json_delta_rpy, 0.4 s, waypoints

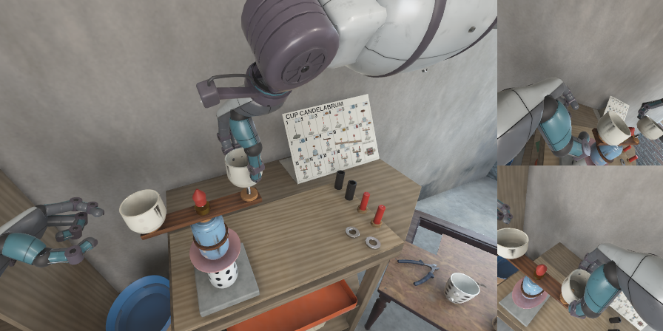R 692 -39 395, -1 0 -100, 99 -12 0, 64, tips 21 14 153, 33 99 155, 9 98 154. L 793 253 327, -25 -90 -37, -96 27 -1, 36, tips 23 -19 142, 23 -97 143, 9 -54 93. Camera 374 142 652, 69 -41 -59, -57 -82 -10

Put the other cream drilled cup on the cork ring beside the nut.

{"right": {"position": {"x": 0.3, "y": -3.1, "z": -4.0}, "rotation": {"roll": 0.2, "pitch": 0.0, "yaw": 0.6}, "grip": 0.41, "thumb": {"thumb_x": 0.8, "thumb_y": 21.8, "thumb_z": -2.8}, "index": {"index_x": -0.9, "index_y": -11.2, "index_z": -1.1}, "middle": {"middle_x": -0.6, "middle_y": -10.2, "middle_z": -1.9}}, "left": {"position": {"x": -0.4, "y": -2.0, "z": 0.6}, "rotation": {"roll": 0.1, "pitch": 0.0, "yaw": 0.0}, "grip": 0.31, "thumb": {"thumb_x": -0.1, "thumb_y": 0.1, "thumb_z": 0.0}, "index": {"index_x": 0.0, "index_y": 0.0, "index_z": 0.1}, "middle": {"middle_x": 0.0, "middle_y": 0.0, "middle_z": 0.1}}}
